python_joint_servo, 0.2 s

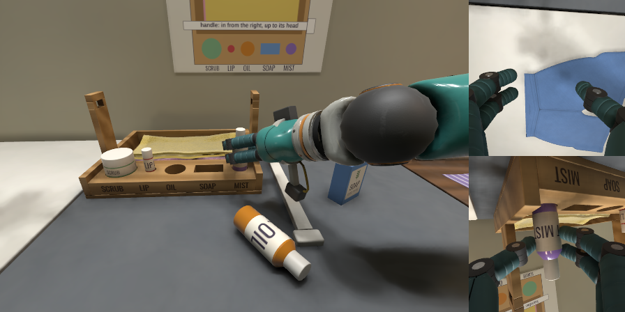R joints 63 59 -70 121 -6 -51 -4, 548 -85 838, 81 40 -42, -41 91 7, 23, tips 0 -19 145, 12 20 146, -12 22 147. L joints 97 82 -68 98 -81 92 -146, 504 330 968, 0 1 -100, -100 9 0, 65, tips 0 41 145, 12 -41 147, -12 -41 146. Torso joints 430. Base. Head -9 26. Camera 194 -14 997, 89 -14 -43, -15 -99 0
right.servo_j([1.106, 1.026, -1.215, 2.118, -0.111, -0.887, -0.067])
right.gripper.move(0.023)
right.move_thumb(0.000, -0.019, 0.145)
right.move_index(0.012, 0.020, 0.146)
right.move_middle(-0.012, 0.022, 0.147)
left.servo_j([1.701, 1.435, -1.187, 1.718, -1.412, 1.606, -2.547])
left.gripper.move(0.065)
left.move_thumb(0.000, 0.041, 0.145)
left.move_index(0.012, -0.041, 0.147)
left.move_middle(-0.012, -0.041, 0.146)
torso.move(0.430)
base.move(0.000, 0.000, 0.000)
head.move(-0.151, 0.450)

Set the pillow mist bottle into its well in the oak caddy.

right.servo_j([1.095, 1.020, -1.215, 2.109, -0.126, -0.881, -0.064])
right.gripper.move(0.008)
right.move_thumb(0.000, -0.013, 0.143)
right.move_index(0.012, 0.015, 0.144)
right.move_middle(-0.012, 0.016, 0.145)
left.gripper.move(0.066)
left.move_thumb(0.000, 0.042, 0.145)
head.move(-0.148, 0.450)
